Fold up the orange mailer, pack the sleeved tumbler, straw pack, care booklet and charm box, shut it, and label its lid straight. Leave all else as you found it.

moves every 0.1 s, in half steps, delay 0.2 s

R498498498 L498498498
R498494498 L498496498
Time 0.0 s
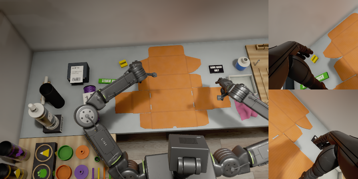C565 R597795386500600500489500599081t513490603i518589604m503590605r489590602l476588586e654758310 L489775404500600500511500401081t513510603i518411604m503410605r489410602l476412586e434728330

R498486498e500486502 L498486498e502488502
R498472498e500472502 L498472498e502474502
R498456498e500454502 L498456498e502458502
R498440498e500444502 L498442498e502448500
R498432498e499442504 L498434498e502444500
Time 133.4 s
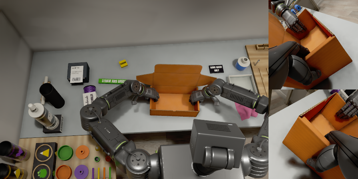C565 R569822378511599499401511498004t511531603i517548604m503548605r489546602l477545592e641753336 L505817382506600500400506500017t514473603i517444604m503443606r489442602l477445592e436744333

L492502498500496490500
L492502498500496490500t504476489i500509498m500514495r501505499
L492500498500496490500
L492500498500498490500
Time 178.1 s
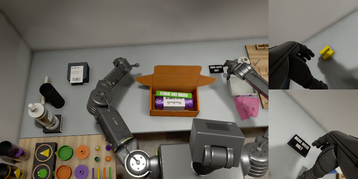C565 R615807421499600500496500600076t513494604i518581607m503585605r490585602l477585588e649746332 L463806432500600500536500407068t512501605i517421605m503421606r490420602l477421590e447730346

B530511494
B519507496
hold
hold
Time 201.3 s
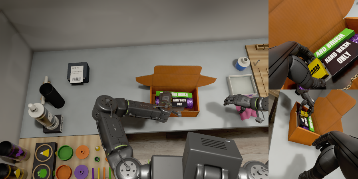C565 R608791359485599502417486554069t512498604i518581605m503580605r490581602l477581589e660721284 L529806378513597519488521403043t512493605i518437605m504438605r489439602l477442592e452736340

Lt500503500i500494500m500494500r500494500l500494500
Lt500501500i500494500m500493500r500493500l500491500
Lt500498500l500490500
Lt500496500
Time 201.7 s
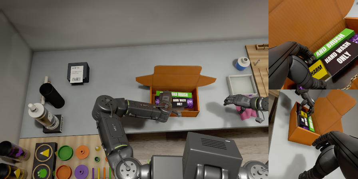C565 R608791359485599502417486554069t512498604i518581605m503580605r490581602l477581589e660721284 L529806378513597519488521403050t512496605i518433605m503433605r489433602l477437592e452736340

L498496498l500496500
L498476498
L498452498
L496434499
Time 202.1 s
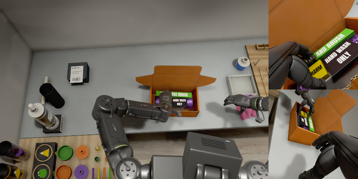C565 R608791359485599502417486554069t512498604i518581605m503580605r490581602l477581589e660721284 L529806377513597519488520403050t512492605i518430605m503430605r489430602l477428592e452736340

L497428497e487456505
L497446497
hold
R498498500
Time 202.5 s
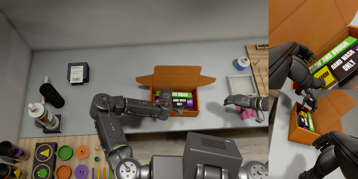C565 R608791359485599502417486554069t512498604i518581605m503580605r490581602l477581589e660721284 L529797377513597519488521403050t512492605i518430605m503430605r489430602l477427592e450731340

hold
hold
L498498500
L495498495502502500500
L485502472506514501500
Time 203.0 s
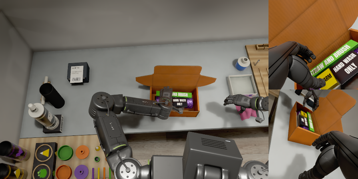C565 R608791359485599502417486554069t512498604i518581605m503580605r490581602l477581589e660721284 L529794377513597519488521403050t512492605i518430605m503430605r489430602l477427592e449729341

L470508447510528502500
R497498497 L461512426514538503500
L454516417514544503500e429504458
L455516415514546503500e428504454
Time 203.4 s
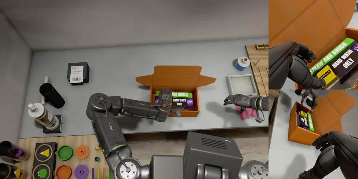C565 R608791359485599502417486554069t512498604i518581605m503580605r490581602l477581589e660721284 L527795373514597521480523405050t512492605i518430605m503430605r489430602l477427592e446729339

L454516417514546503500e428498452
L456514417516546503500e431500449
L459512424514544503500e432504443
L469508442510532502500
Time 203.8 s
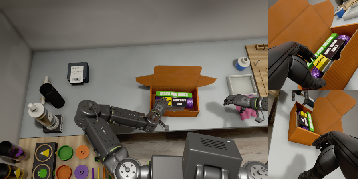C565 R608791359485599502417486554069t512498604i518581605m503580605r490581602l477581589e660721284 L520797361517595525457530415050t512492605i518430605m503430605r489430602l477427592e435730332

hold
hold
hold
L500500498
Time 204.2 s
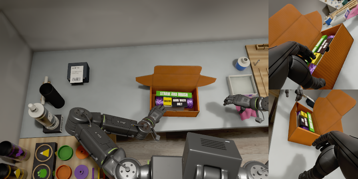C565 R608791359485599502417486554069t512498604i518581605m503580605r490581602l477581589e660721284 L516799352520594527444534425050t512492605i518430605m503430605r489430602l477427592e427730325

hold
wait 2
Lt504498500i500497500
Lt526484499i501484498m500491501r500496500
Lt543464488i502469491m500472499r499487500l498494498
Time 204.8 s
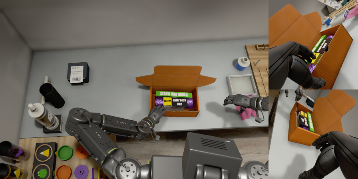C565 R608791359485599502417486554069t512498604i518581605m503580605r490581602l477581589e660721284 L516799352520594527443534425050t512492605i518430605m503430605r489430602l477427592e426730324

Lt541447473i503462483m500455490r498470495l493483492
Lt515441463i503471484m500456482r497457482l491476486
Lt490453468i502484488m500471482r497466482l493479485
Lt487474482i501493494l496488490
